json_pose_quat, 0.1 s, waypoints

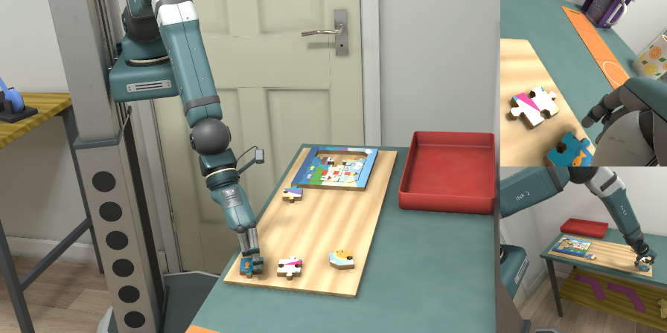R 279 -628 42, 13 1 -99, 14 -99 1, 44, tips 15 6 124, 15 87 126, 6 44 74. Camera 304 -1659 699, -1 91 -42, 99 -4 -10
{"arm": {"position": [0.279, -0.628, 0.042], "rotation": [0.002, 0.996, 0.070, 0.064], "gripper": 0.044, "thumb": [0.015, 0.006, 0.124], "index": [0.015, 0.087, 0.126], "middle": [0.006, 0.044, 0.074]}}

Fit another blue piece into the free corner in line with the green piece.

{"arm": {"position": [0.279, -0.628, 0.038], "rotation": [0.000, 0.995, 0.074, 0.061], "gripper": 0.038, "thumb": [0.015, 0.011, 0.124], "index": [0.015, 0.084, 0.125]}}
